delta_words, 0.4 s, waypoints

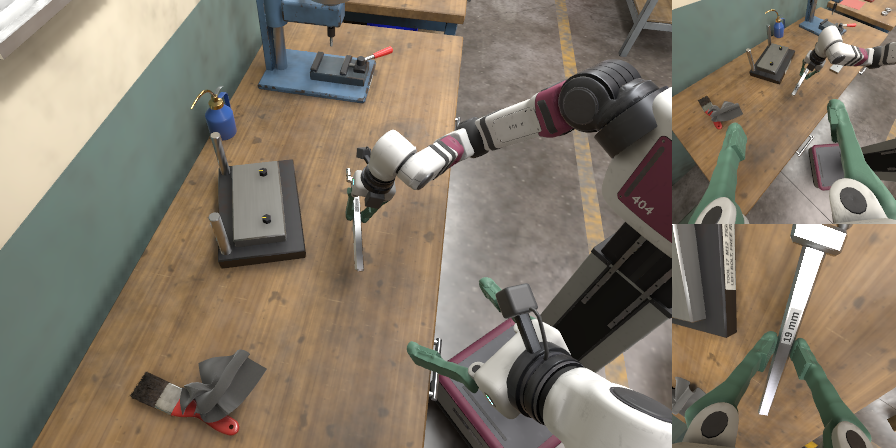R 48 806 634, -28 96 4, 96 28 3, 19. L 137 487 223, -38 59 72, 77 -23 59, 100. Camera 900, 0 80 60, 100 0 0

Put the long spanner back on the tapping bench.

R right 27 down 10 away 25 tipnear 6 cw 24 tipright 3 close 18 L right 0
